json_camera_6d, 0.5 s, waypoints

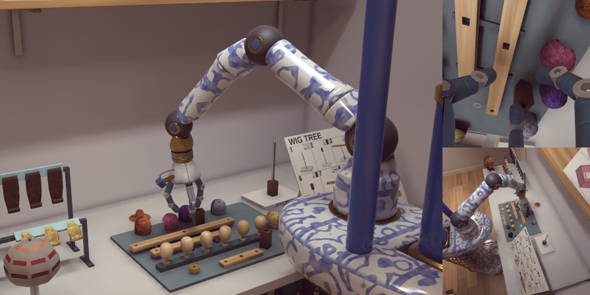R -93 171 1638, 8 93 37, -33 -32 89, 52, tips 0 -34 146, 29 17 147, -30 17 147. Base. Camera 747, 1 -95 -30
{"arm": {"position": [-0.093, 0.171, 1.638], "rotation": [-0.941, 0.190, -0.278, -0.328, -0.322, 0.888], "gripper": 0.052, "thumb": [0.000, -0.034, 0.146], "index": [0.029, 0.017, 0.147], "middle": [-0.030, 0.017, 0.147]}, "base": [0.000, 0.000, 0.000]}

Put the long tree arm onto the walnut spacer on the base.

{"arm": {"position": [-0.144, 0.201, 1.590], "rotation": [-0.819, 0.168, -0.549, -0.574, -0.247, 0.781], "gripper": 0.052, "thumb": [0.000, -0.034, 0.146], "index": [0.029, 0.017, 0.147], "middle": [-0.030, 0.017, 0.147]}, "base": [0.000, 0.000, 0.000]}
